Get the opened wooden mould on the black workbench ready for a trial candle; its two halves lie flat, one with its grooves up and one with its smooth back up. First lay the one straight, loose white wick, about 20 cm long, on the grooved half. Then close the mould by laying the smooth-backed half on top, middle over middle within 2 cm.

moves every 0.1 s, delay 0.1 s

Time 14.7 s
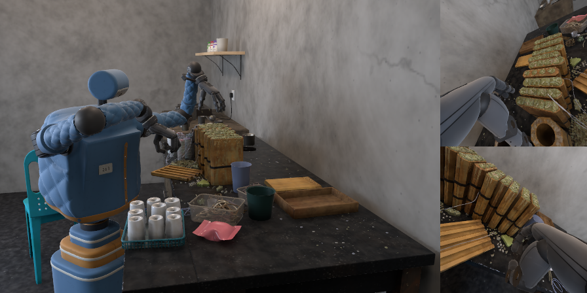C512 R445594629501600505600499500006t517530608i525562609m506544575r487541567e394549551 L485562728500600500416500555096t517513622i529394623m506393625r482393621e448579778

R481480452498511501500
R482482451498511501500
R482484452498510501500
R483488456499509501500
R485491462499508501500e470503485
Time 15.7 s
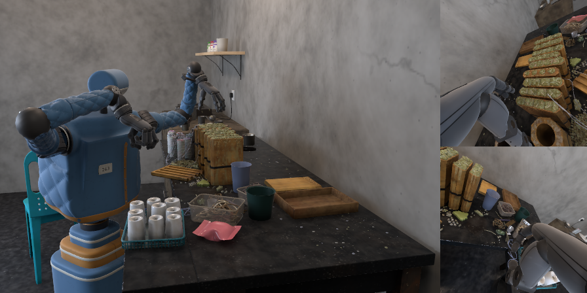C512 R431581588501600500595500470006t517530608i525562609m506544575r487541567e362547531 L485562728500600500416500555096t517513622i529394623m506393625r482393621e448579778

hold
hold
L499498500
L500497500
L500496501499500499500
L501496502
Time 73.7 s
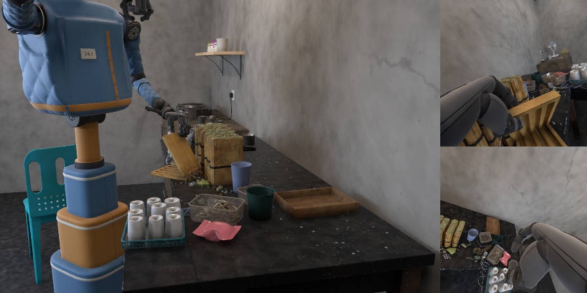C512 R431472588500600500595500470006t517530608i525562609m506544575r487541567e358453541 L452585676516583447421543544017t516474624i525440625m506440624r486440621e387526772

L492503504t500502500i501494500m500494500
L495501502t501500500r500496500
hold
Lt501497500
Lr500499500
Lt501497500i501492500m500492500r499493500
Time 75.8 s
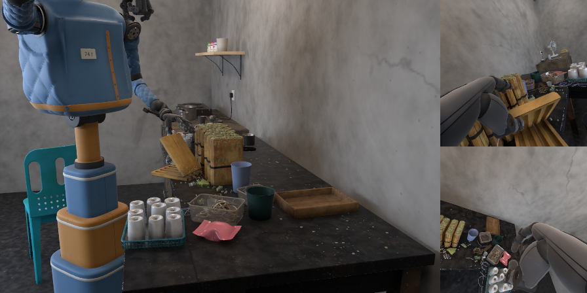C512 R431472588500600500595500470006t517530608i525562609m506544575r487541567e358453541 L449587677517584448421543544078t517475624i530383618m506377621r481380615e383527771

L486512506505502496500
L484514506506503495500
L483516506506503495500
L485517506505502495500
L486518506504502497500
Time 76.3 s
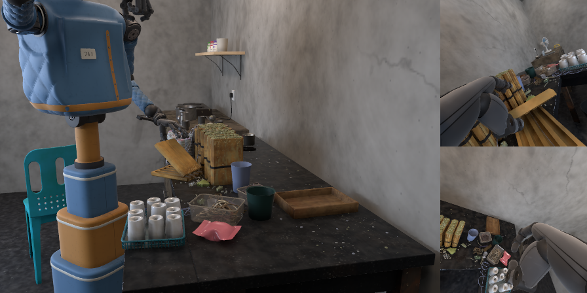C512 R431472588500600500595500470006t517530608i525562609m506544575r487541567e358453541 L442595680522587456427545552079t517475624i530381618m506376621r481379615e373528767

L488518506502501498500
L489519506
L489520505
L491521505e487507478
L492521504501501500500e490507478
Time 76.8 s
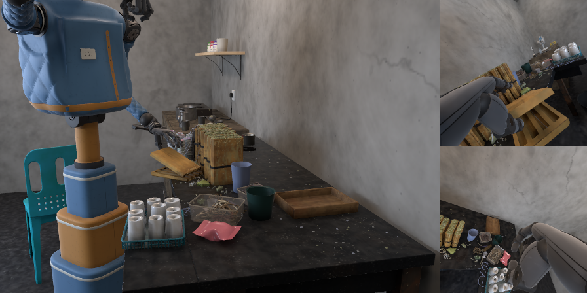C512 R431472588500600500595500470006t517530608i525562609m506544575r487541567e358453541 L436607683523587458429545554079t517475624i530381618m506376621r481379616e360531756

L491520502504504496500e494506481
L491519501507507493500e497505484
L494518501506506494500e499506485
L495516502504503497500
L496514502502501499500
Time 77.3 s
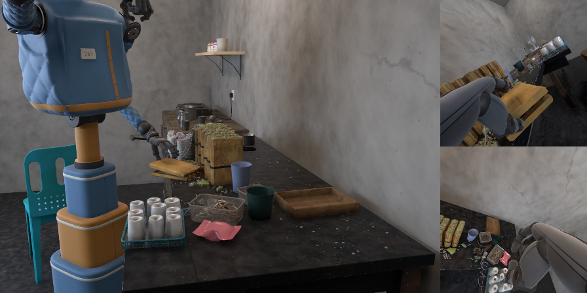C512 R431472588500600500595500470006t517530608i525562609m506544575r487541567e358453541 L432618684527589463438546563079t517475624i530381618m506376621r481379616e357535745

R499498501 L498512502
L498509502
L498506501
L495502503
L492499505
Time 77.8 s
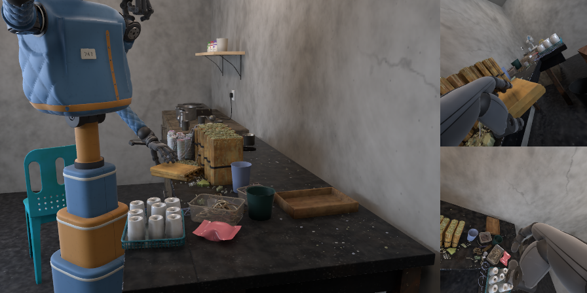C512 R431472588500600500595500470006t517530608i525562609m506544575r487541567e358453541 L431624685527589463438546564078t517474624i530381618m506376621r481379616e358537741

L490496505
L491493503
L493491501
L495491498
L496492497
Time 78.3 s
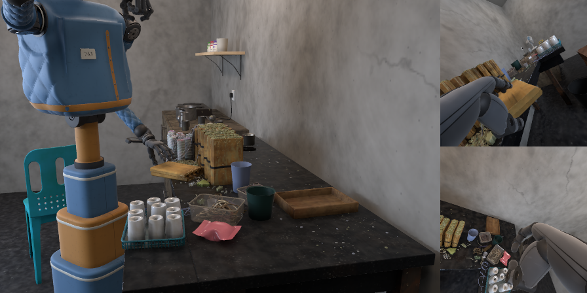C512 R431471588500600500595500470006t517530608i525562609m506544575r487541567e358453541 L427621686527589464438545564078t517474624i530381618m506376621r481379616e354534742

L496493497
L497495498
L498496499
hold
hold
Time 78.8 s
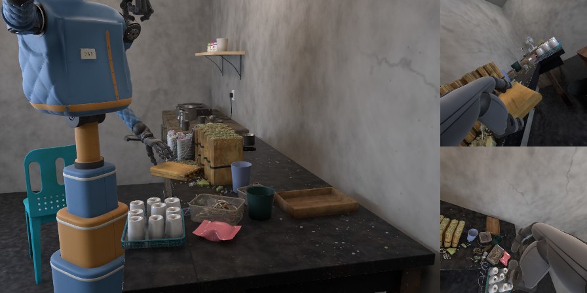C512 R431472587500600500595500470006t517530608i525562609m506544575r487541567e358453541 L426618685527589463438545564078t517474624i530381618m506376621r481379616e352533743

hold
hold
hold
L500499501
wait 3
L500484503
L502467505
L504457506501501500500
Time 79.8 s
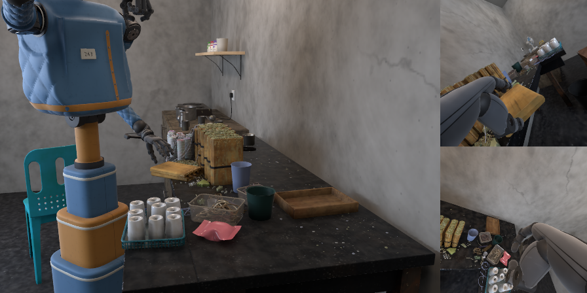C512 R431472587500600500595500470006t517530608i525562609m506544575r487541567e358453541 L426614686527589464438545564078t517474624i530381618m506376621r481379616e352532746

L506453507502501501500
L508456507502501502500
L510461507502502502500
L511464507502502503500
L512464508503502504500
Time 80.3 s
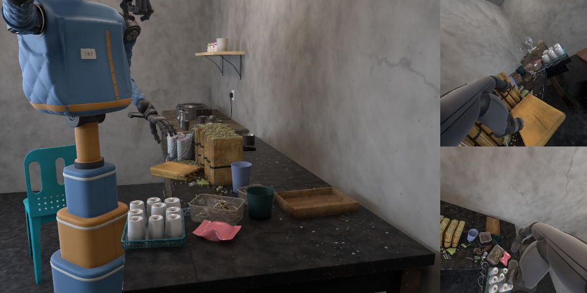C512 R431471588500600500595500470006t517530608i525562609m506544575r487541567e358453541 L431591689523591467438540567078t517474624i530381618m506376621r481379616e367519775

L512466509505503504500
L511471509505503503500
L508478506503502502500
L504488503502501501500
hold
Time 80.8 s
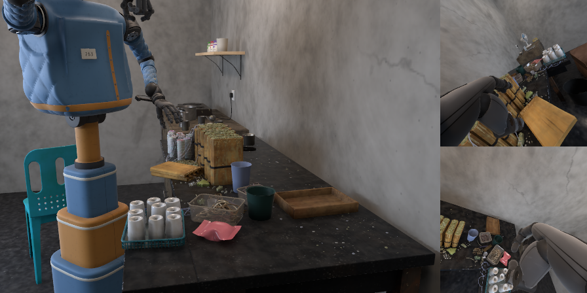C512 R431472588500600500595500470006t517530608i525562609m506544575r487541567e358453541 L436576693516595472439531572078t517474624i530381618m506376621r481379616e396502791

hold
hold
hold
hold
hold
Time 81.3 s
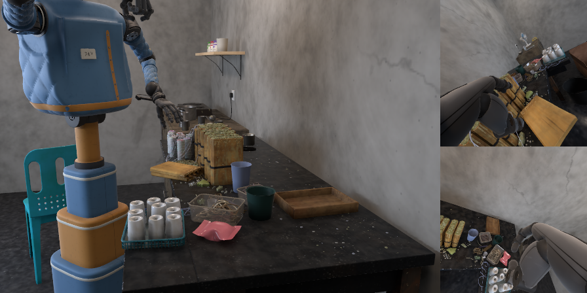C512 R431471588500600500595500470006t517530608i525562609m506544575r487541567e358453541 L437576694516595473439531573078t517474624i530381618m506376621r481379616e398501791

hold
hold
hold
hold
hold
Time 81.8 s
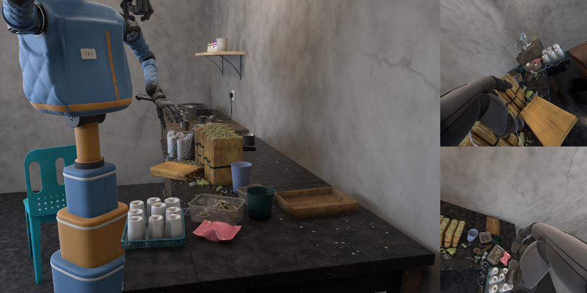C512 R431471588500600500595500470006t517530608i525562609m506544575r487541567e358453541 L437576694516595473439531573078t517474624i530381618m506376621r481379616e398501791

done
